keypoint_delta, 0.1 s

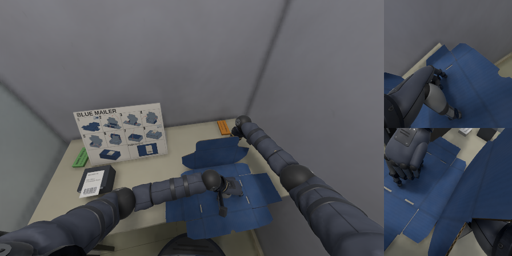R 218 668 399, 35 92 -17, -93 31 -22, 72, tips 15 -12 123, 15 106 124, 6 44 75, -10 40 66, -22 39 60. L 179 689 210, 2 100 0, -99 2 -15, 66, tips 15 10 123, 15 -98 126, 6 -44 75, -10 -40 66, -21 -39 60. Base. Camera 704, 0 73 69, 100 0 0

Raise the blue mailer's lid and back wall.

R502493491496502499504499501t500501501i500499501m500500500r500500500l500500500 L498512502510499503480502499t498497501i499506501m500500500r500500500l499500501 B500500500
